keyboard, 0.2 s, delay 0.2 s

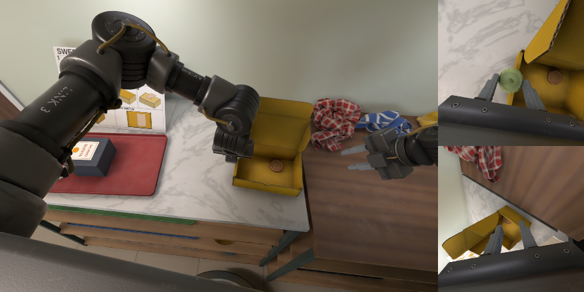R 363 491 326, -32 85 41, 41 52 -75, 34. L 48 565 398, 8 91 41, 98 0 -18, 51. Base. Head 11 53. Camera 672, 0 80 60, 100 0 0

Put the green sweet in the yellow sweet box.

L> d24 f26 w10 x6
